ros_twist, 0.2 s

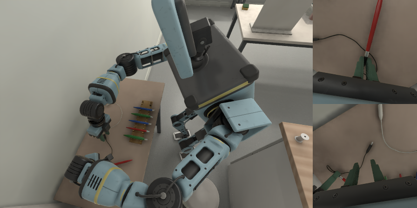R 594 82 64, 10 17 -98, -53 -83 -19, 32. L 627 225 29, 0 -16 -99, 0 99 -16, 8. Base. Camera 367 399 750, -10 -54 -84, -97 23 -4

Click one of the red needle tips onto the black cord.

right_twist: {linear: {x: 0.053, y: -0.051, z: -0.006}, angular: {x: -0.42, y: 0.30, z: -0.50}}
right_gripper: {position: 0.032}
left_twist: {linear: {x: 0.013, y: 0.020, z: -0.029}, angular: {x: 0.54, y: -0.02, z: 0.00}}
left_gripper: {position: 0.000}
cmd_vel: {linear: {x: 0.000, y: 0.000}, angular: {z: 0.00}}
